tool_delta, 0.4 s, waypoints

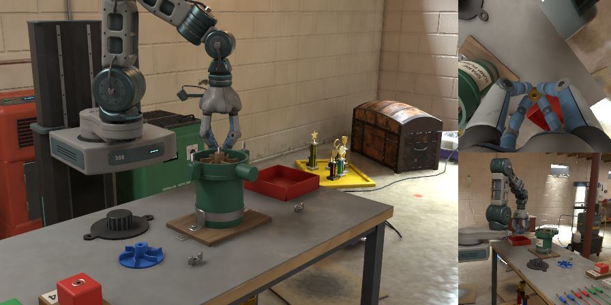R -22 345 1304, 0 100 0, 71 1 71, 20, tips 0 -19 157, 19 0 157, 0 20 157, -20 0 157. Base. Camera 486, 0 27 96, 100 0 0

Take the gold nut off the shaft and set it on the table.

R510510595500500546485t500513493i479497489m501480489r521497489 B500500500
